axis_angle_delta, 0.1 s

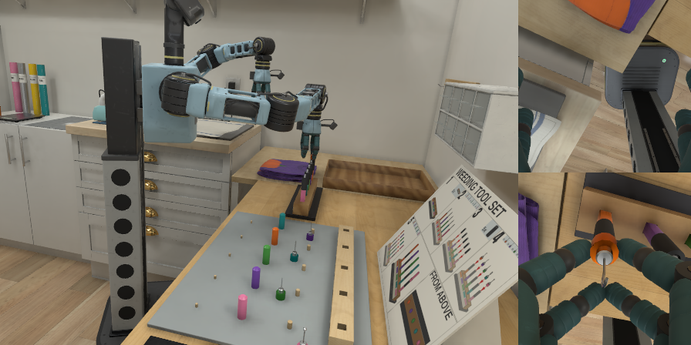R 533 -20 146, 0 0 -100, -18 -98 0, 15, tips 18 -15 131, 19 15 131, -19 7 128, -19 -6 128. L 393 225 299, 0 0 -100, 0 -100 0, 112, tips 19 66 131, 19 -66 131, -19 -66 131, -19 66 131. Base. Camera 66 -1250 466, 22 93 -29, 98 -21 6

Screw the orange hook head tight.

right position: 0.0 0.1 0.0; rotation: -0.05 0.06 -1.00 1.7; gripper: 2.1; thumb: 0.0 -0.4 0.0; index: 0.0 0.4 0.0; middle: 0.0 0.4 0.0; ring: 0.0 -0.4 0.0
left position: 0.0 0.0 0.0
base: 0.0 0.0 0.0
